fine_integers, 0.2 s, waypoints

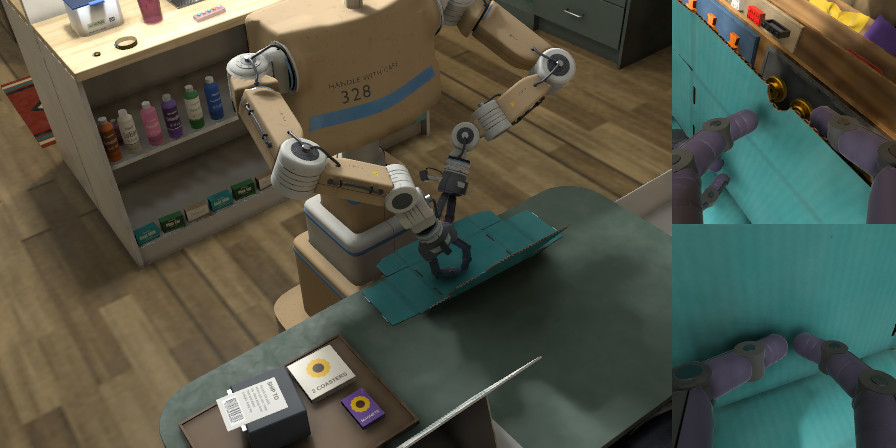R 436 -46 16, 12 43 -89, 6 90 44, 3, tips 0 -6 142, 0 14 147. L 304 6 6, 30 -60 -74, -33 67 -67, 35, tips 0 26 146, 0 -25 147. Base. Camera 1369 -875 1196, -67 38 -64, 56 83 -9
43591,-4626,1596,1352,29580,6803,313,0,-587,14157,0,1386,14659,30409,638,627,-6345,27165,-10456,3459,0,2592,14627,0,-2527,14681,0,0,0

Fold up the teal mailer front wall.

43420,-4622,850,1368,29474,6794,2588,0,-2939,15059,0,1434,14591,30592,615,604,-6350,27142,-10462,3386,0,2577,14624,0,-2510,14673,5,60,0
